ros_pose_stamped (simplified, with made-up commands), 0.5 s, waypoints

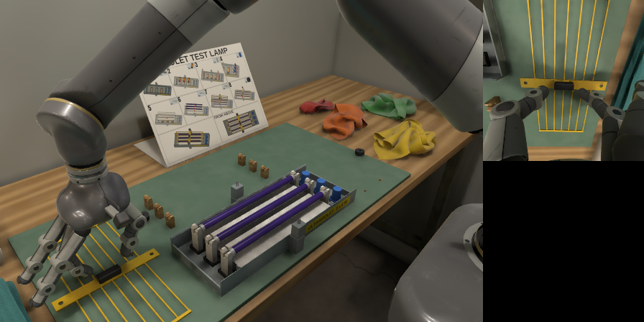R 606 295 65, 0 1 -100, 7 100 1, 54, tips 0 -40 176, 30 125 157, 0 37 178, -30 125 157. Base. Camera 82 494 565, 59 -63 -50, -72 -69 1
pose: {position: {x: 0.6058, y: 0.2947, z: 0.0655}, orientation: {x: 0.033, y: 0.999, z: 0.006, w: 0.001}}
gripper: {position: 0.0537}
thumb: {thumb_x: 0.0000, thumb_y: -0.0399, thumb_z: 0.1759}
index: {index_x: 0.0303, index_y: 0.1245, index_z: 0.1570}
middle: {middle_x: 0.0000, middle_y: 0.0372, middle_z: 0.1783}
ring: {ring_x: -0.0303, ring_y: 0.1248, ring_z: 0.1570}
base: {forward: 0.0000, left: 0.0000, turn_left: 0.000}

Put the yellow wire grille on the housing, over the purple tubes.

pose: {position: {x: 0.6064, y: 0.2957, z: 0.0376}, orientation: {x: 0.033, y: 0.999, z: 0.006, w: 0.001}}
thumb: {thumb_x: 0.0000, thumb_y: -0.0400, thumb_z: 0.1759}
middle: {middle_x: 0.0000, middle_y: 0.0372, middle_z: 0.1782}
ring: {ring_x: -0.0303, ring_y: 0.1247, ring_z: 0.1571}
